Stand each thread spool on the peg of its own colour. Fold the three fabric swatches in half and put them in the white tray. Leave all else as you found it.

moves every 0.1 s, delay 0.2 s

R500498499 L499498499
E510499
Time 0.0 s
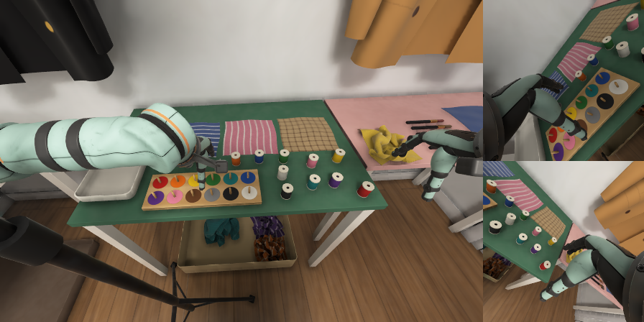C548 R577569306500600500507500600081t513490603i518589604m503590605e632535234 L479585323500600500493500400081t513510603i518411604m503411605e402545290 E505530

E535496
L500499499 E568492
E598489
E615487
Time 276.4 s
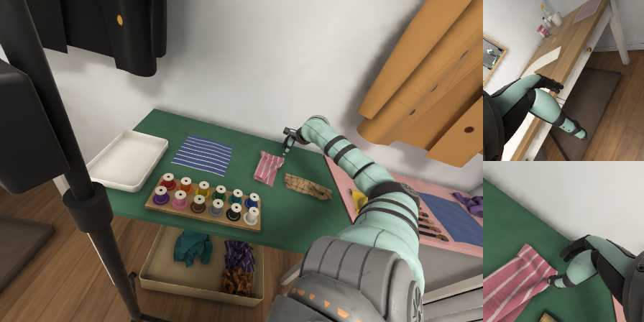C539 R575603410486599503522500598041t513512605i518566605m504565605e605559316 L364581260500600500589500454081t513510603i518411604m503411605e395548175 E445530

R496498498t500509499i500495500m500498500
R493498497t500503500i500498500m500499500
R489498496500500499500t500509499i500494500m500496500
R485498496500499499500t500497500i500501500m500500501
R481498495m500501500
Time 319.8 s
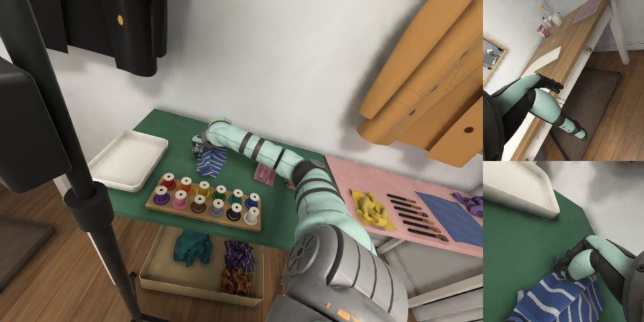C539 R488620393500600500441500581000t509536601i517533602m503554603e568572339 L364581260500600500589500454081t513510603i518411604m503411605e395548175 E445530

hold
R501502498
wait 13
R501500499500500500500
R501501499
R500500499
R500499500
R499497501
R498495501t506509497
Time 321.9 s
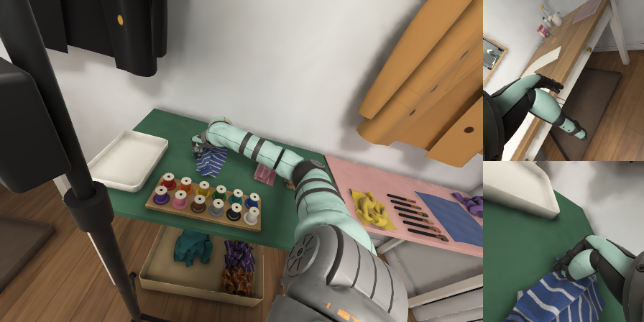C539 R488620393500600500441499580000t508538601i517533602m503553603e567572338 L364581260500600500589500454081t513510603i518411604m503411605e395548175 E445530

R498493501
R498492502499501501500m500499500
R499491503499504502500
R499490504499506504500
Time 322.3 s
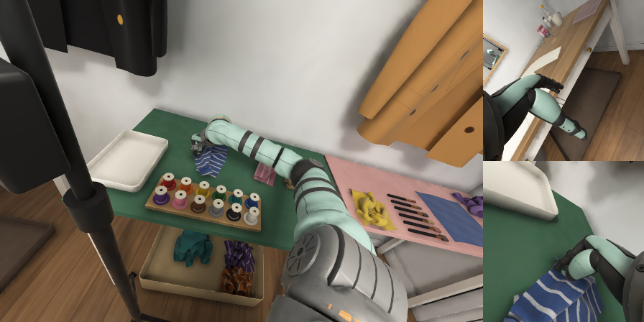C539 R487618394499600500441500581000t509539601i517533602m503552603e566572339 L364581260500600500589500454081t513510603i518411604m503411605e395548175 E445530

R498490505498507506500
R498490506497507506500
R499489507497507506500
R499489507498508506500
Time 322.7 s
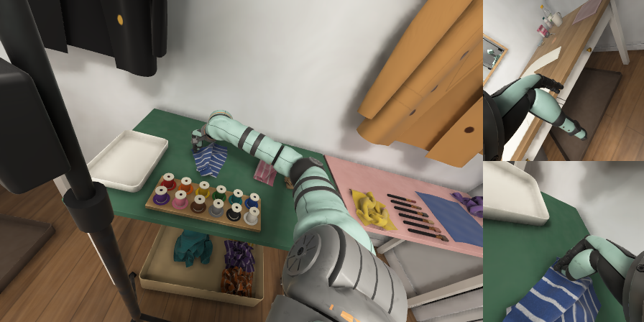C539 R486615397492600497449499586000t509539601i517533602m503551603e565571339 L364581260500600500589500454081t513510603i518411604m503411605e395548175 E445530

R500490507498508506500
R501491508498507506500
R501491508498507506500
R501491508498508506500
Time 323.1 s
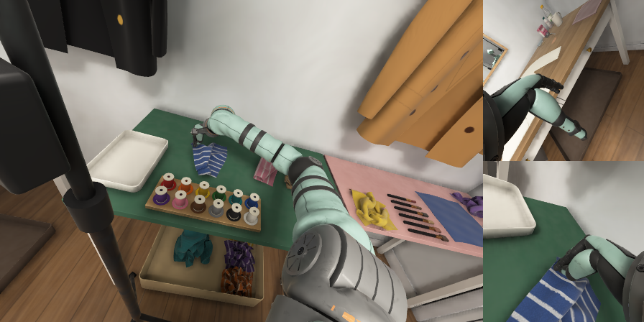C539 R485612400484599495458498591000t509539601i517533602m503551603e565571340 L364581260500600500589500454081t513510603i518411604m503411605e395548175 E445530

R502491508498508506500
R503492508497508506500
R503492509497507506500
R503492509498507506500
